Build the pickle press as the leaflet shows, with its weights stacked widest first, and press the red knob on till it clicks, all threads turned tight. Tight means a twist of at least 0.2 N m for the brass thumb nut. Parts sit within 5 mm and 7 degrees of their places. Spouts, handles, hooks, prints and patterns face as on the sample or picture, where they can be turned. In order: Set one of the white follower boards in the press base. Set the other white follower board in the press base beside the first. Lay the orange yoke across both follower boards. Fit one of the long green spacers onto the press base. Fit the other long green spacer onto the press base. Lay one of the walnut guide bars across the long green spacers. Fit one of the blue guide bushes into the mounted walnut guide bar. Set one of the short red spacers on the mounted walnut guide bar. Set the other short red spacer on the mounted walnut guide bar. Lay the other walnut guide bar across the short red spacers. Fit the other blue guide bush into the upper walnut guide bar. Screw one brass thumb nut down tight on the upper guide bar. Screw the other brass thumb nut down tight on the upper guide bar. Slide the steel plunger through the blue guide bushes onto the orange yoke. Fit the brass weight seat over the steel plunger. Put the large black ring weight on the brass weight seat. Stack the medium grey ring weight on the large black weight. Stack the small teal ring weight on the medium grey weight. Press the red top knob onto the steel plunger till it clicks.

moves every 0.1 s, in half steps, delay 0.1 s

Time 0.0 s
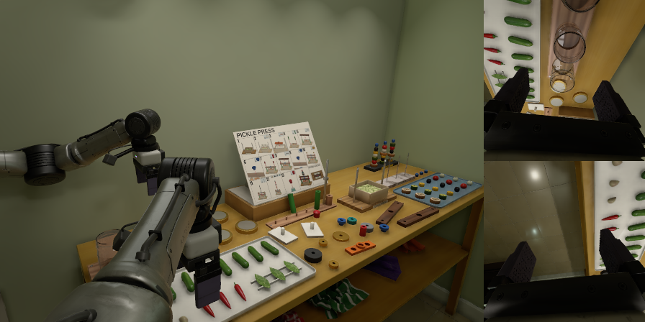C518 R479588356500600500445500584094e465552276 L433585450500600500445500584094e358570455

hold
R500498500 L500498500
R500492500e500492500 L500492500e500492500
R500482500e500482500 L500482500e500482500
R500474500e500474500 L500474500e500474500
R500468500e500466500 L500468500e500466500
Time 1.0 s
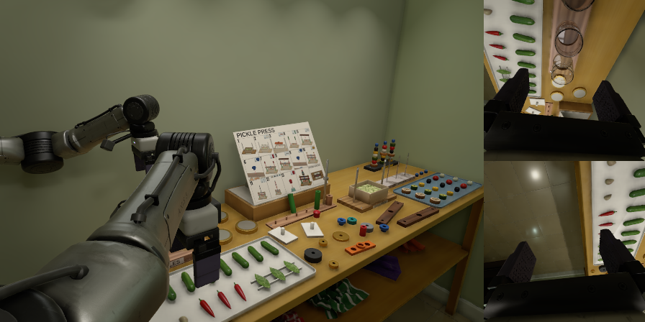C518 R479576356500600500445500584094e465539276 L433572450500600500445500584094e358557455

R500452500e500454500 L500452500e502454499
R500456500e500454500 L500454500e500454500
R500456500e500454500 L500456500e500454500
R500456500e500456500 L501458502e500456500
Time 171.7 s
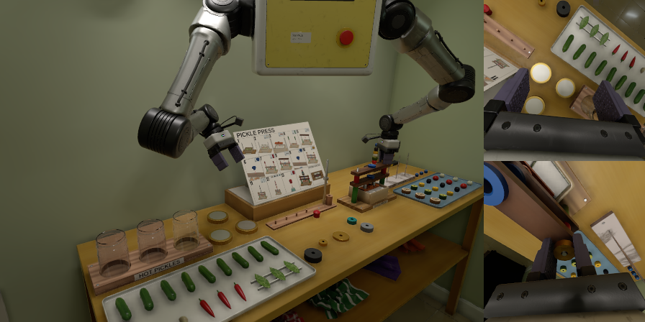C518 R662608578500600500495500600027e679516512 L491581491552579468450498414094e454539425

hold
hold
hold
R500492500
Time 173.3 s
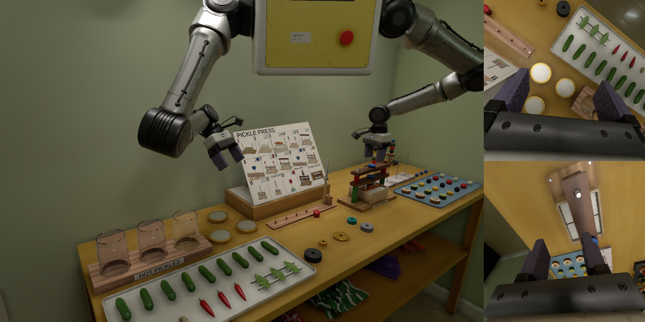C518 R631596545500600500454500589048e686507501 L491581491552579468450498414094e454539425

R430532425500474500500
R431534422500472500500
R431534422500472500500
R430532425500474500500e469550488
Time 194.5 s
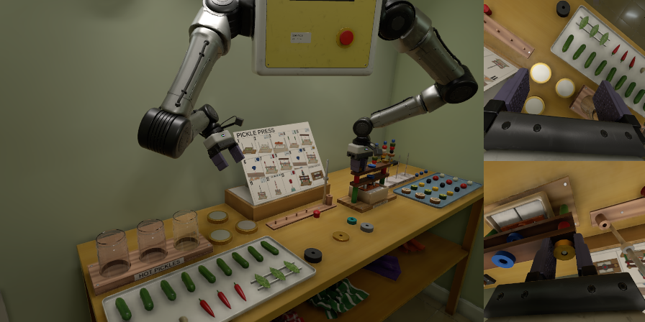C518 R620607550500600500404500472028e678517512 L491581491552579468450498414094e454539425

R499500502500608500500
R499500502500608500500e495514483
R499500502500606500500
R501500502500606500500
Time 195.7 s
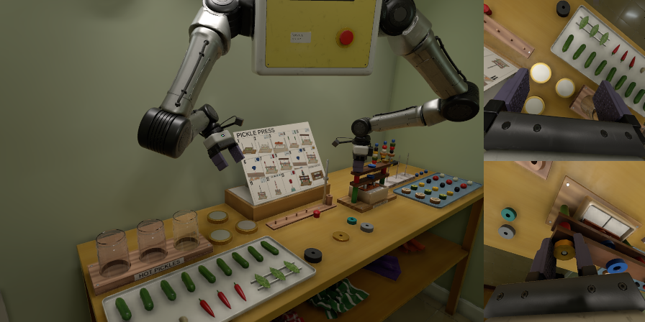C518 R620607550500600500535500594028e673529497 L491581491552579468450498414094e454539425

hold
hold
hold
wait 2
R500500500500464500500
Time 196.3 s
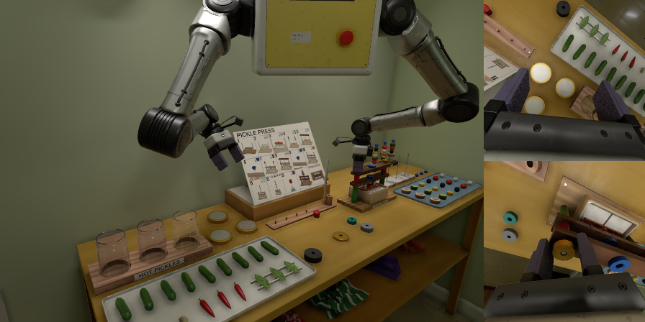C518 R620607550500600500537500593037e673530496 L491581491552579468450498414094e454539425

R500500500500426500500
R502500499500406500500
R500500500500398500500e514474531
R500500500500394500500
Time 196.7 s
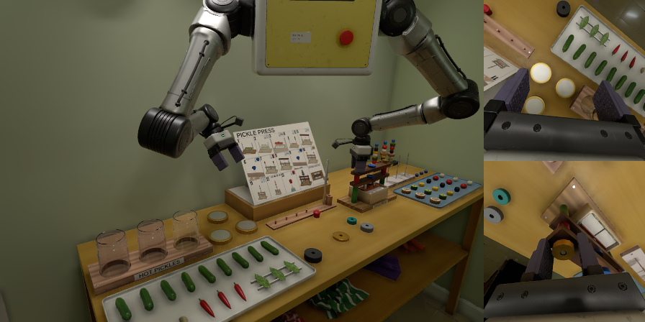C518 R620607550500600500482500598037e676525502 L491581491552579468450498414094e454539425

R500500500500392500500
R499500498500392500500
R500500500500392500500
R500500500499394498500
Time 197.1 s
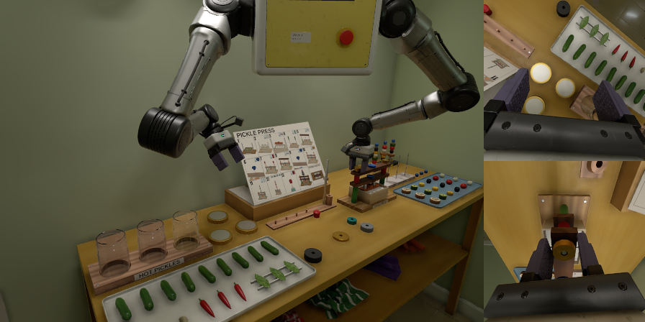C518 R620607550500600500416500554037e677521507 L491581491552579468450498414094e454539425

R500500500499394498500e504480528
R500500500500392500500
R501500502500392500500
R500500500498394501500
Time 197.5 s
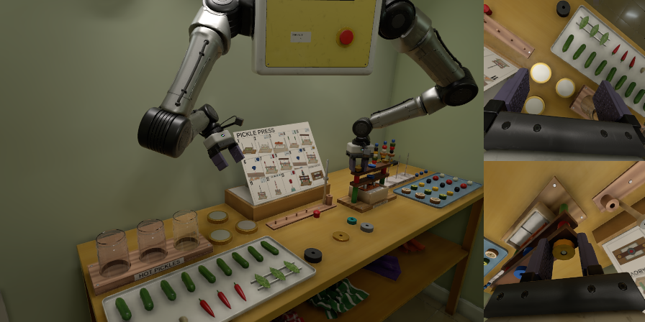C518 R620607550500600501403500475037e678517512 L491581491552579468450498414094e454539425

R500500500498394501500
R500500500500392500500
R500500500500392500500
R500498500500392500500
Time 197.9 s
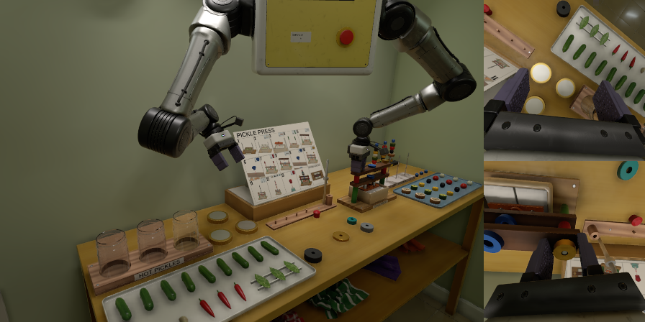C518 R620607550500600500452500412037e678514517 L491581491552579468450498414094e454539425

R500498500500392500500e499484525
R500500500500392500500
R500500500500394500500
R500500500500394500500
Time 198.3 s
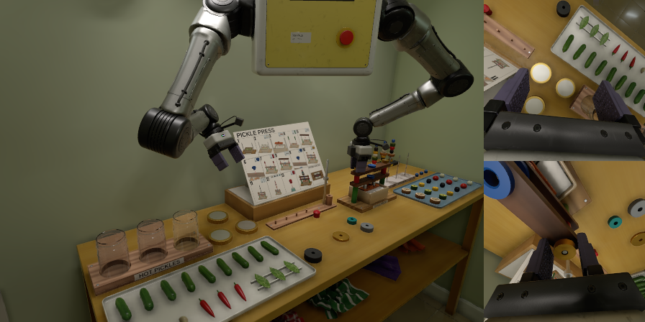C518 R620607550500600500531500405037e678511522 L491581491552579468450498414094e454539425

R500500500500392500500
R500500500500392500500e495482526
R500500500500394500500
R501500502500394500500
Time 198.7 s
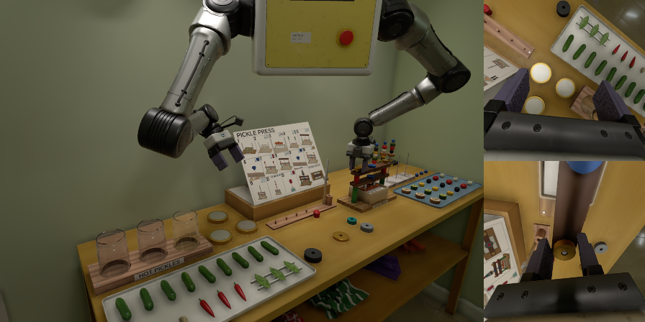C518 R620607550500600500591500458037e677507527 L491581491552579468450498414094e454539425

R500500500500392500500
R498500499500392500500
R498500501500392500500
R500500500500392500500e489478533
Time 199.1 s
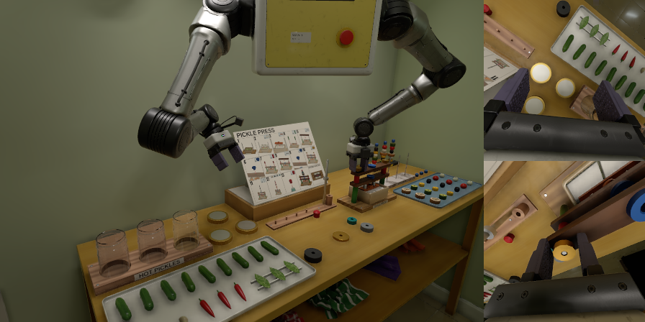C518 R620607550500600500593500538037e676504532 L491581491552579468450498414094e454539425

R502500499500396500500
R500500500500402500500
R500500500500416500500
R500498500500450500500
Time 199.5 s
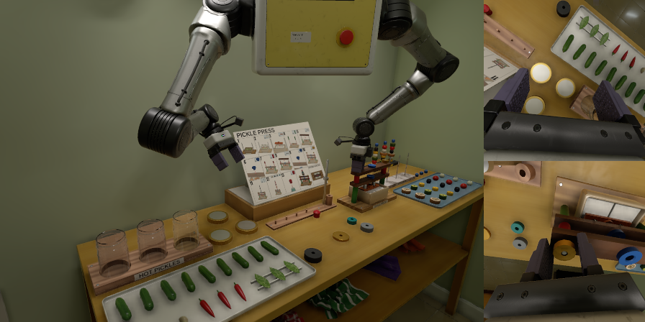C518 R620607550500600500541500591037e673499539 L491581491552579468450498414094e454539425

hold
hold
R500502500500500500463
hold
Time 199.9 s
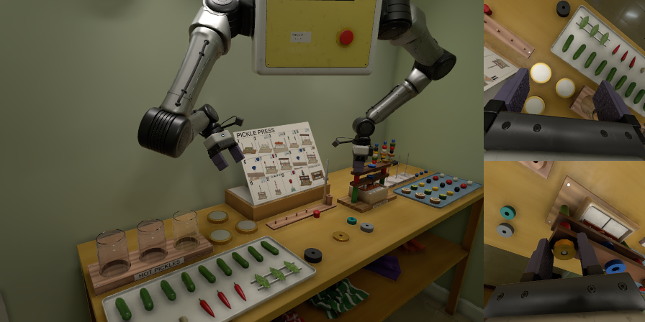C518 R620607550500600500527500596037e673499539 L491581491552579468450498414094e454539425

R500500500
hold
hold
hold
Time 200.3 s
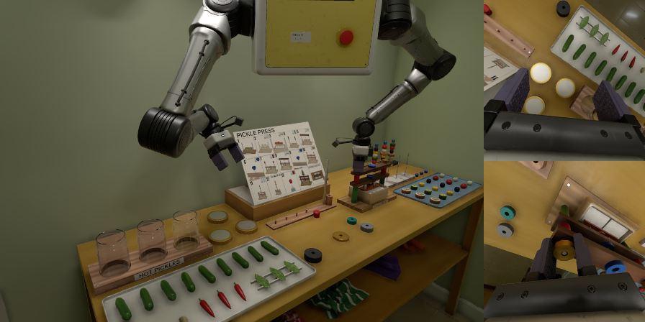C518 R620607550500600500527500596028e673499539 L491581491552579468450498414094e454539425

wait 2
R500500500500536500500
R500500500500574500500
R500500500500594500500
R500500500500602500500
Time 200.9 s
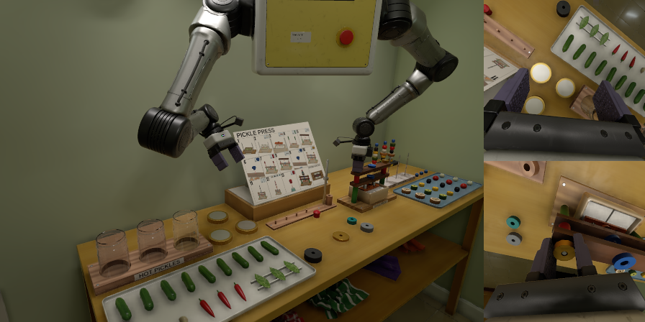C518 R620607550500600500560500580028e675502535 L491581491552579468450498414094e454539425

R500500500500606500500
R500500500500606500500
R500500500500606500500
R500500500500608500500
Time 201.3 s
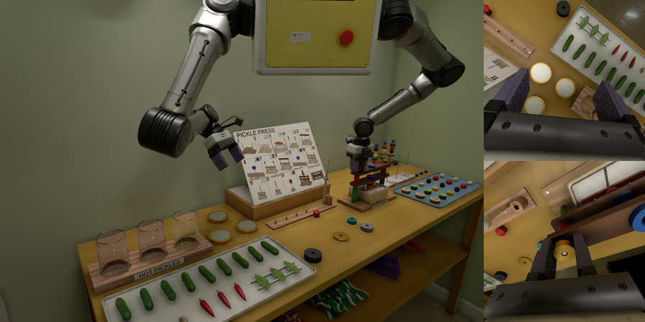C518 R620607550500600500599500513028e677506529 L491581491552579468450498414094e454539425

R500500500500606500500
R500500500500606500500
R498500501501608502500e503512482
R498500501501606502500
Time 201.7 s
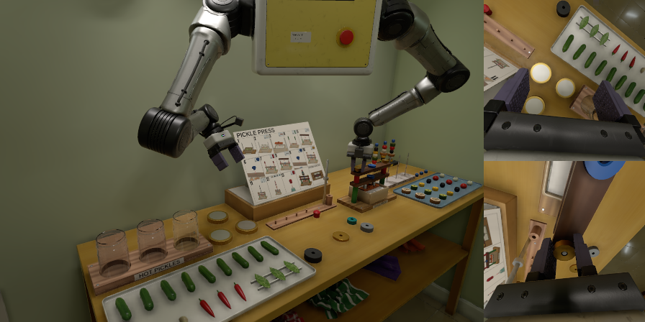C518 R620607550500600500577500437028e678509524 L491581491552579468450498414094e454539425

R498500501501606502500
R498500501501608502500
R498500501501608502500
R498500501500606500500
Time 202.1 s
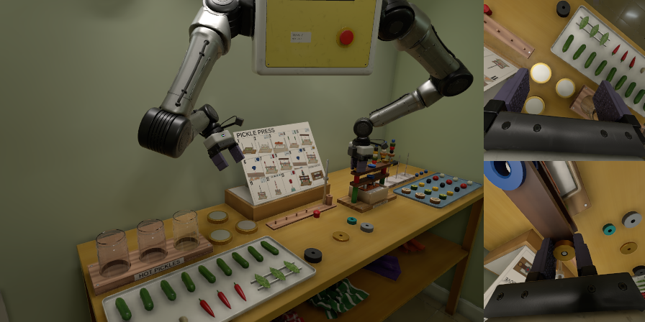C518 R620607550500600500507500400028e678513519 L491581491552579468450498414094e454539425

R498500501500606500500
R499500502500606500500e499512484
R499500502500606500500
R499500502502608499500
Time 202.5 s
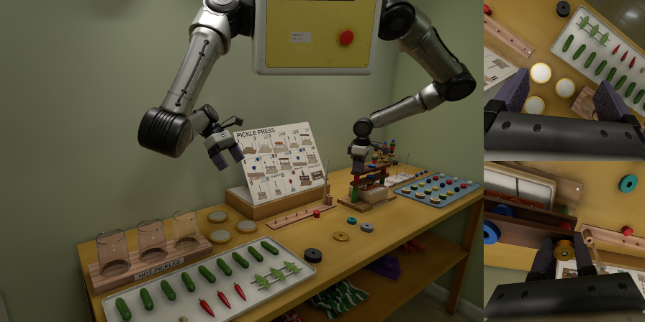C518 R620607550500600499433500426028e678516514 L491581491552579468450498414094e454539425

R499500502502608499500
R499500502500606500500
R499500502500606500500e497514484
R499500502500606500500
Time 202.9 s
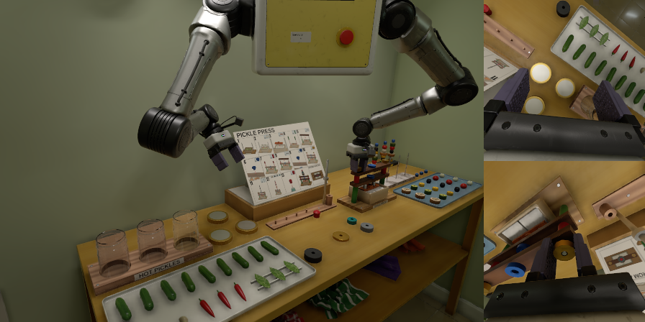C518 R620607550500600500400500499028e678519510 L491581491552579468450498414094e454539425

R499500502500606500500
R501500502500606500500
R501500502500608500500
R501500502500608500500
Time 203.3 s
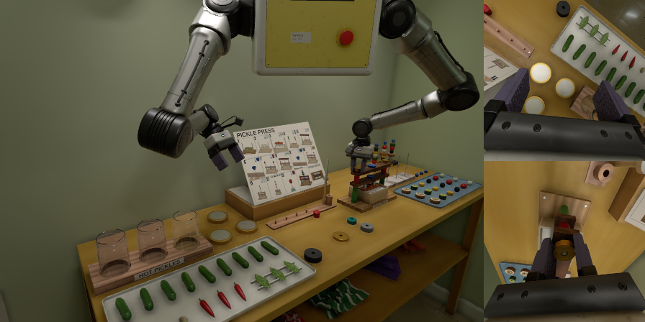C518 R620608550500600500430500571028e676523504 L491581491552579468450498414094e454539425

R501500502500606500500e491520478
R501500502500604500500
R501500502500598500500
R501500502500584500510
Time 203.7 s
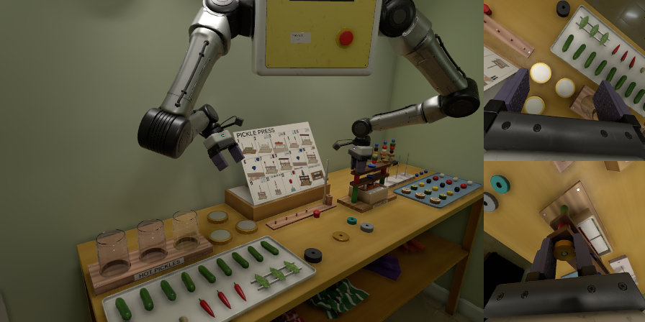C518 R620608550500600500493500600028e675527500 L491581491552579468450498414094e454540425

R501500502500550500509
hold
R501500502500502500500
hold
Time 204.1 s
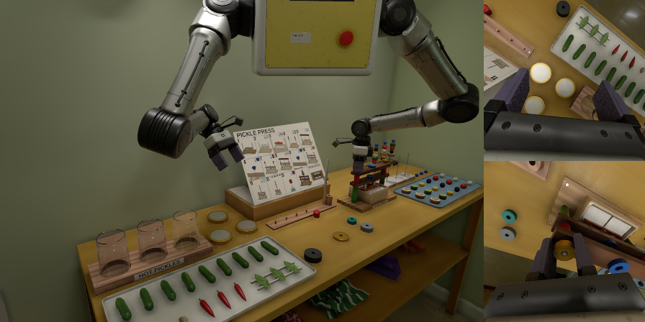C518 R620608550500600500533500594032e673530496 L491581491552579468450498414094e454540425

hold
R499500498
hold
hold
R500500500500464500500e507486517
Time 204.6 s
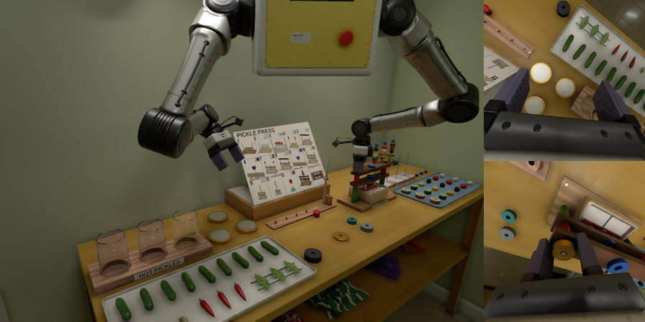C518 R620608550500600500533500594037e673530496 L491581491552579468450498414094e454540425

R500500500500426500500
R502500501500406500500
R499500498500398500500
R500500500500394500500
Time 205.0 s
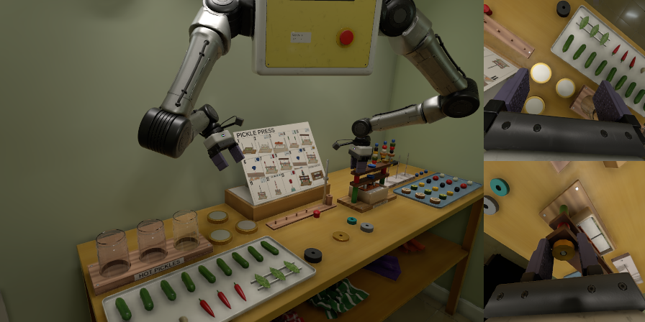C518 R620608550500600500468500595037e675525502 L491581491552579468450498414094e454539425

R500500500499394498500
R500500500500394500500e509478531
R500500500500394500500
R500498500500394500500
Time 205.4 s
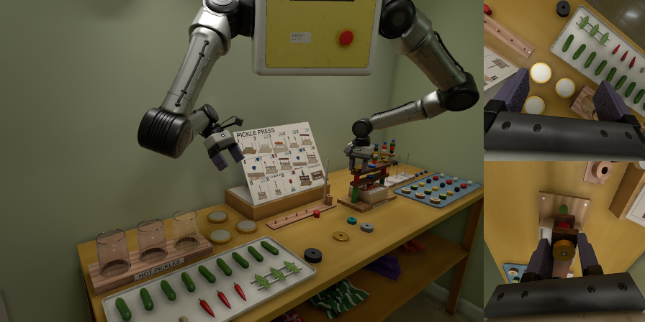C518 R620608550500600500409500542037e677521508 L491581491552579468450498414094e454540425

R499500498500394500500
R500500500500394500500
R501500502499392498500
R500500500499394498500
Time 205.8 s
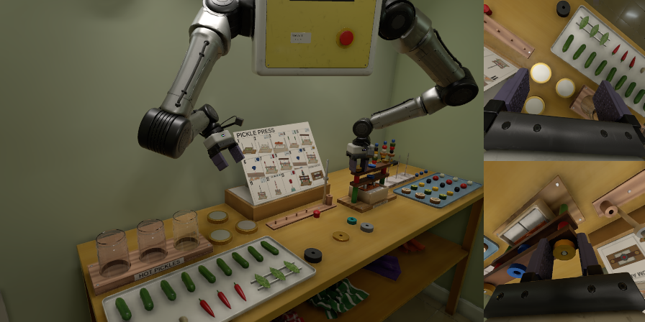C518 R620608550500600500407500463037e678518512 L491581491552579468450498414094e454540425

R500500500498394501500e502480527
R500500500498394501500
R501500502500394500500
R499500498500394500500
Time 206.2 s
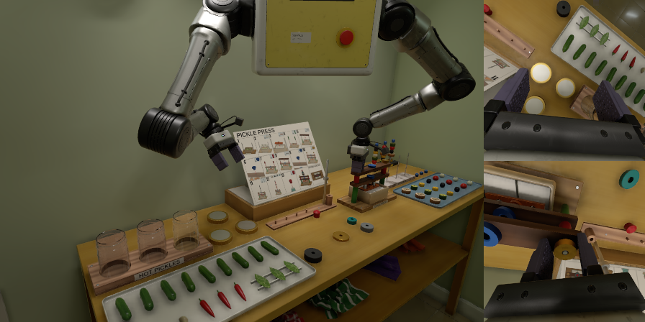C518 R620608550500600500462500407037e678514517 L491581491552579468450498414094e454539425

R500498500500394500500
R500500500500394500500
R500500500500392500500
R500500500500392500500e497482526
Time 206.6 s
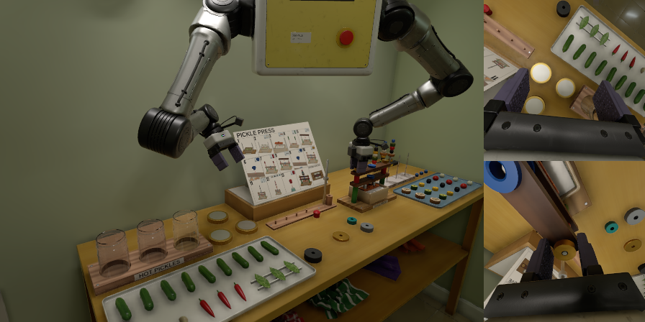C518 R620608550500600500542500409037e678511521 L491581491552579468450498414094e454539425

R498500501500394500500
R500500500500394500500
R500500500500394500500
R500500500500394500500
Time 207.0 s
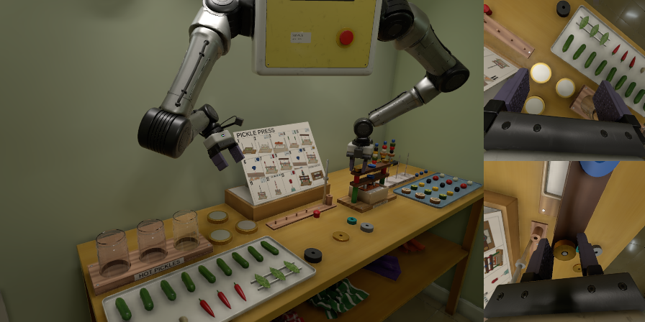C518 R620608550500600500595500468037e677507527 L491581491552579468450498414094e454539425

R498500501500394500500
R500500500500394500500
R500500500500394500500e491478532
R500500500500394500500
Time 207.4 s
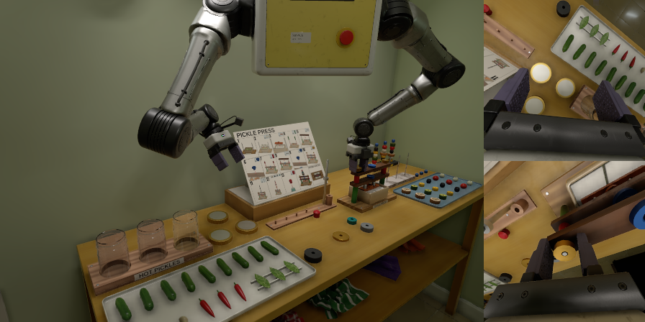C518 R620608550500600500589500546037e675504532 L491581491552579468450498414094e454539425

R500498500500394500500
R499500498500402500500
R500500500500416500500
R501500502499450498500
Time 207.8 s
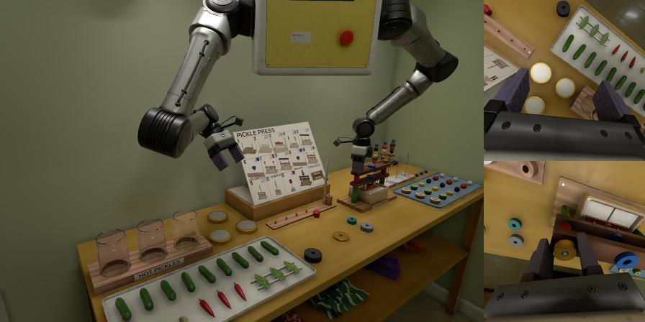C518 R620608550500600500535500594037e673500539 L491581491552579468450498414094e454539425

hold
hold
R501500498500502500463
hold
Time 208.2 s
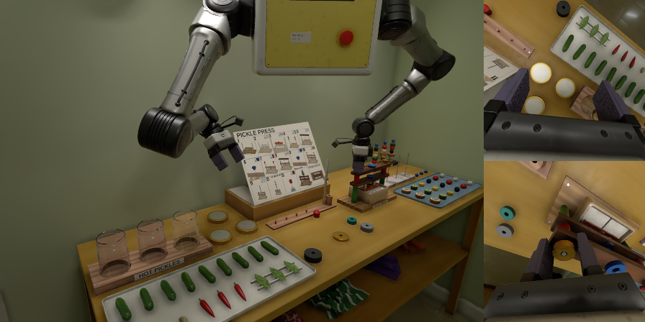C518 R620608550500600500528500596037e672499540 L491581491552579468450498414094e454539425

R500500500
hold
hold
hold
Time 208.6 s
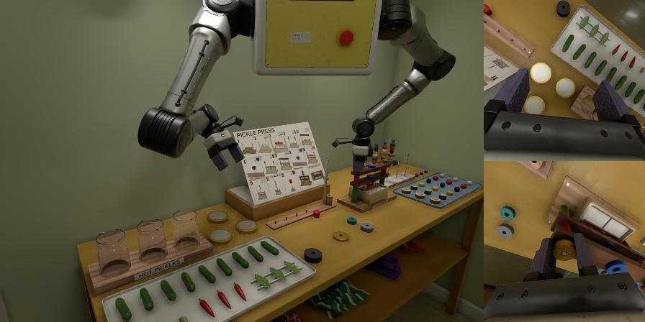C518 R620608550500600500528500596028e673499539 L491581491552579468450498414094e454539425

hold
hold
R500500500500534500500
R500500500500572500500
R500500500500592500500
